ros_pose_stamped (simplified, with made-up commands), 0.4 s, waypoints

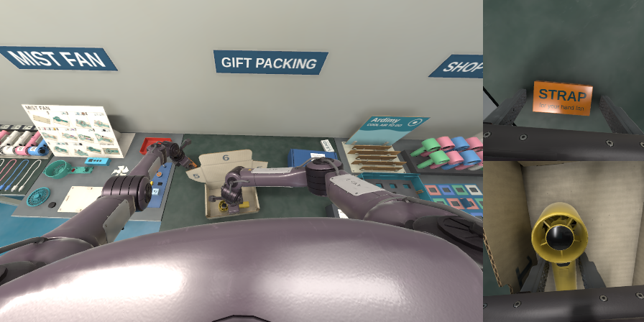R 327 12 823, 0 0 -100, 100 4 0, 42. L 595 249 817, 14 -16 -98, -75 -66 0, 105. Base. Head -6 60. Camera 123 -5 1638, 49 -5 -87, -10 -99 0
right_pose: {position: {x: 0.3271, y: 0.0124, z: 0.8232}, orientation: {x: 0.692, y: 0.722, z: 0.002, w: 0.001}}
right_gripper: {position: 0.0418}
left_pose: {position: {x: 0.5952, y: 0.2493, z: 0.8171}, orientation: {x: 0.906, y: -0.411, z: 0.095, w: 0.043}}
left_gripper: {position: 0.1053}
base: {forward: 0.0000, left: 0.0000, turn_left: 0.000}
head: {pan: -0.100, tilt: 1.051}

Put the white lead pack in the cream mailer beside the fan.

right_pose: {position: {x: 0.3275, y: 0.0026, z: 0.9100}, orientation: {x: 0.737, y: 0.676, z: 0.019, w: 0.003}}
left_pose: {position: {x: 0.5955, y: 0.2497, z: 0.8169}, orientation: {x: 0.906, y: -0.411, z: 0.095, w: 0.043}}
left_gripper: {position: 0.1013}
base: {forward: 0.0001, left: 0.0000, turn_left: 0.000}
head: {pan: -0.099, tilt: 1.050}
